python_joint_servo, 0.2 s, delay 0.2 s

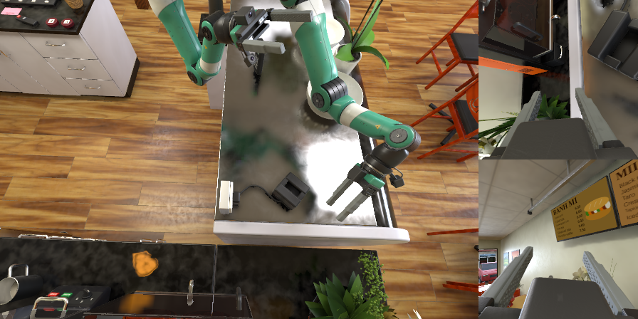R joints -56 22 141 -2 -47 11, 266 179 1688, 53 73 44, 84 -52 -16, 80. L joints 40 44 72 -135 95 64, 509 401 1353, 64 -38 -67, -76 -16 -63, 54. Torso joints 639. Base. Camera 658 126 1967, -39 -3 -92, -14 99 3
right.servo_j([-0.973, 0.383, 2.463, -0.042, -0.822, 0.194])
right.gripper.move(0.080)
left.servo_j([0.693, 0.772, 1.263, -2.361, 1.650, 1.117])
left.gripper.move(0.054)
torso.move(0.639)
base.move(0.000, 0.000, 0.000)

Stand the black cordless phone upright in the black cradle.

right.servo_j([-0.972, 0.383, 2.465, -0.040, -0.823, 0.193])
left.servo_j([0.692, 0.771, 1.264, -2.361, 1.651, 1.118])
base.move(0.036, -0.067, 0.149)
